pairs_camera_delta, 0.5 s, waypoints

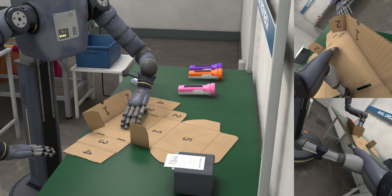R -406 245 1446, 18 83 53, 67 -49 56, 96, tips 122 1 31, 27 143 97, 4 153 102, -18 145 97, -39 123 85. L -44 93 1716, 4 94 34, 44 -33 83, 96, tips 11 37 105, 25 -139 102, 5 -149 106, -16 -135 108, -36 -120 88. Base. Camera 1478, -1 -93 -37

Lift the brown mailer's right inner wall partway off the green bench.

R: position x=+2 y=+16 z=+11 rotation rx=+1.2 ry=+0.4 rz=-1.1 thumb thumb_x=+1 thumb_y=+0 thumb_z=+0 index index_x=+0 index_y=+0 index_z=+0 middle middle_x=+0 middle_y=+0 middle_z=+1 ring ring_x=+0 ring_y=+0 ring_z=+0 little little_x=+0 little_y=+0 little_z=+0 | L: position x=-3 y=+7 z=+4 rotation rx=+0.0 ry=-0.2 rz=+0.8 thumb thumb_x=+4 thumb_y=-1 thumb_z=+1 index index_x=+0 index_y=+0 index_z=+0 middle middle_x=-1 middle_y=+11 middle_z=+9 ring ring_x=+1 ring_y=+4 ring_z=+2 little little_x=+0 little_y=+0 little_z=+0 | base forward=+0 left=+0 turn_left=+0.0
